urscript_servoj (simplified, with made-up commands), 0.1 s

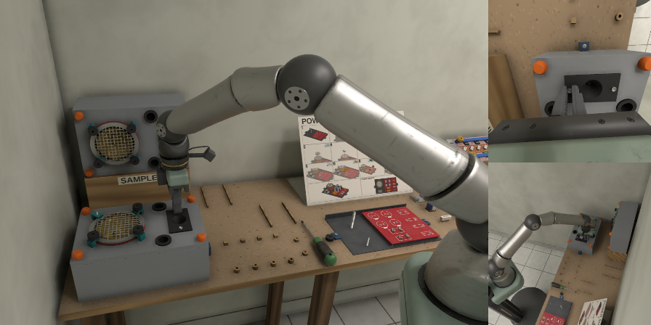R joints 0 56 -18 68 18 59 124, 687 -107 138, 0 0 -100, -59 80 0, 8. Torso joints 565. Base. Camera 295 597 670, 26 -85 -45, -95 -31 4
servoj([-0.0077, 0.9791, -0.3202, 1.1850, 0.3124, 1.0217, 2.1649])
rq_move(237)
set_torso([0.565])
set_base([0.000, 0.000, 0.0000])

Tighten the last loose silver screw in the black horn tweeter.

servoj([-0.0614, 0.9978, -0.4228, 1.1851, 0.4115, 1.0377, 2.5737])
rq_move(254)
set_base([0.000, 0.000, 0.0001])
